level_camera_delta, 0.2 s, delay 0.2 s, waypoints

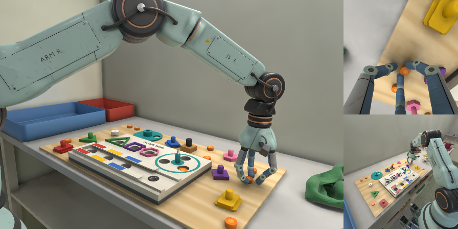R 232 321 616, 0 100 0, -79 0 61, 23, tips 0 -17 146, 19 10 146, -18 9 146. Base. Camera 1130, 1 24 97, 100 -3 0

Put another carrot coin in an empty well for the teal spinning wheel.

R491478502500500500497t500500500i497499499m503499499 B500500500
